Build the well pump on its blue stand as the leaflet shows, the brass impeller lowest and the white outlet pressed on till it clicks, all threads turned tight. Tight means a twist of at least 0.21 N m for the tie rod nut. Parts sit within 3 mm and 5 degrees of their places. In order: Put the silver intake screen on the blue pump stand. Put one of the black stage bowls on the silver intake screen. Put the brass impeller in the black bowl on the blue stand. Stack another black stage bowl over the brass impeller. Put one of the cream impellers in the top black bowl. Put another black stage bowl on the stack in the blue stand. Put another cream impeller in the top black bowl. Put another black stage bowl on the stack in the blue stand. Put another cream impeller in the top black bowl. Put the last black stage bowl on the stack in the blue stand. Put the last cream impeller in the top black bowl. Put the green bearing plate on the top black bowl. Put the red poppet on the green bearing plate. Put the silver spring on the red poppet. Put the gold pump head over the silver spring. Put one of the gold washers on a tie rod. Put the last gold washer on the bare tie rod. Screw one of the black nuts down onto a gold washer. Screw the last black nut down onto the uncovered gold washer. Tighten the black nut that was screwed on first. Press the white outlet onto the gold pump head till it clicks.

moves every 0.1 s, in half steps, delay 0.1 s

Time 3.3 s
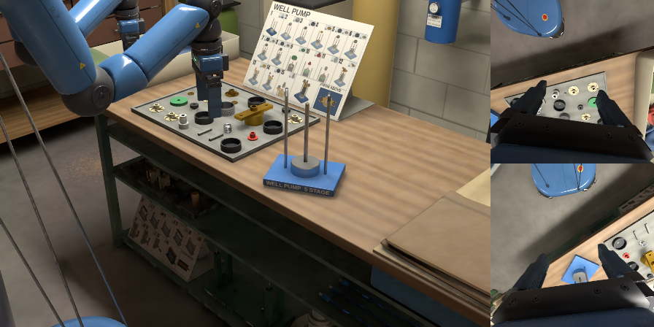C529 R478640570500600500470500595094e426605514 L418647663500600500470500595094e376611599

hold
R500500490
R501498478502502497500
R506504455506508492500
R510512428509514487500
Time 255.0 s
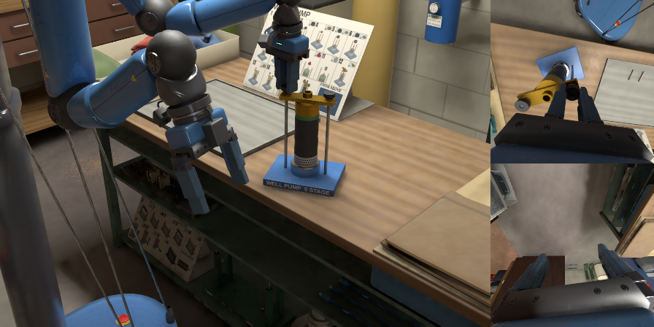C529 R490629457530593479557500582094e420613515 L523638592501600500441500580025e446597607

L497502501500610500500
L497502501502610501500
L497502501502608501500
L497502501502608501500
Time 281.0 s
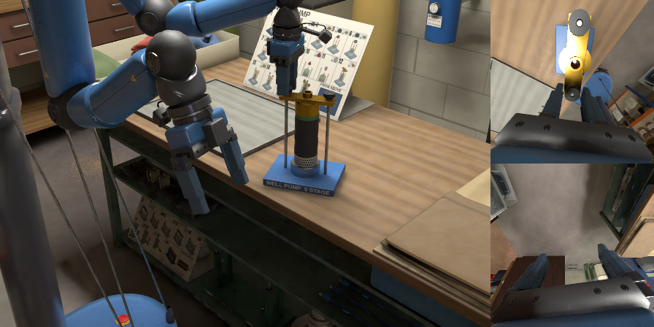C529 R490629457530593479557500582094e420613515 L523640592500600500457500410035e446597608

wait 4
L499500502500500500492
hold
hold
L499500502500544500500
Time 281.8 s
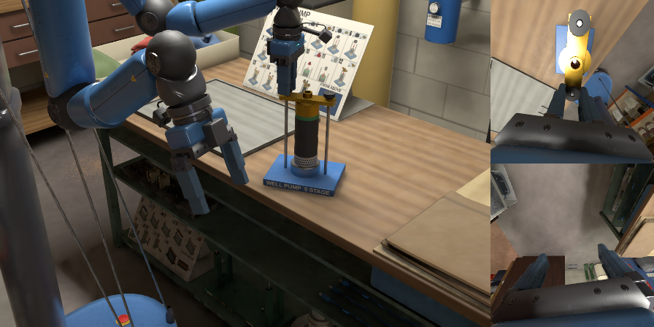C529 R490629457530593479557500582094e420613514 L523640591500600500457500410027e447597608

L499500502500586500500
L499500502500598500500
L499500502500600500500
L499500502500602500500
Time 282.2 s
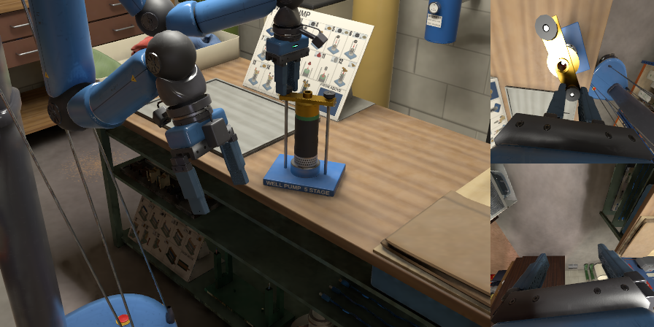C529 R490629457530593479557500582094e420613514 L523640591500600500419500442027e447597608

L499500502500600500500
L499500502500600500500
L499500502500602500500
L499500502500600500500
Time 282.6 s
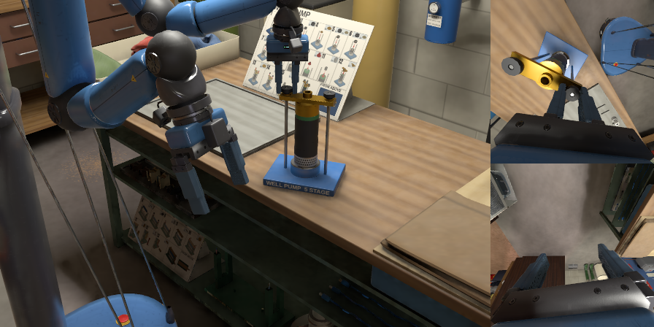C529 R490629457530593479557500582094e420613514 L523640591500600500401500514027e446597607

L499500502500600500500
L499500502500602500500
L499500502500602500500
L499500502500600500500
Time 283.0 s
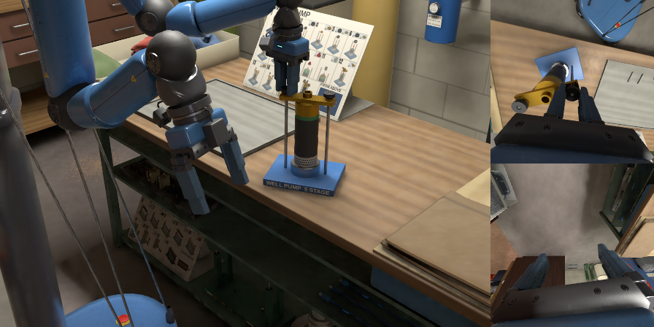C529 R490629457530593479557500582094e420613515 L523640591500600500438500579027e446597607

L499500502500600500500
L499500502500602500500
L499500502500602500500
L499500502500602500500
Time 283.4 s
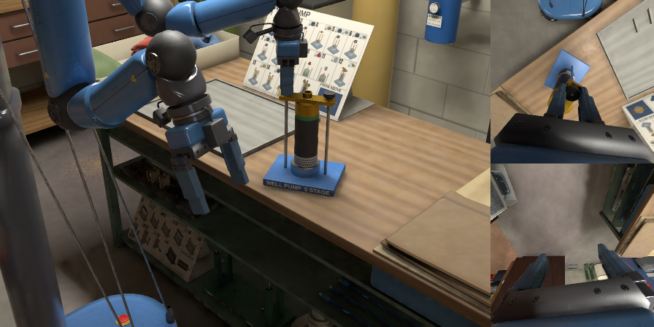C529 R490629457530593479557500582094e420613515 L523640591500600500509500600027e446597607

L499500502500602500500
L499500502500602500500
L500500500500594500500
L500500500500558500500
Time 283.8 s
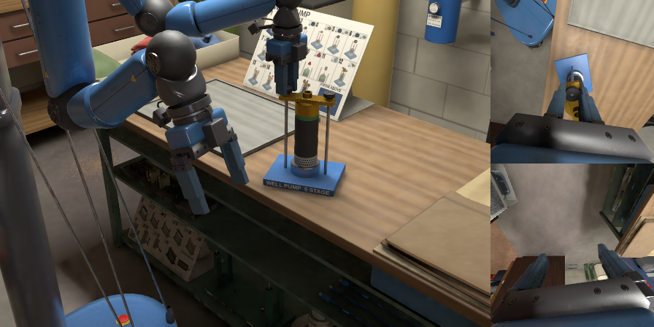C529 R490629457530593479557500582094e420613515 L523640592500600500576500565026e446597608

L501500498500522500500
hold
hold
L500500500500518500500
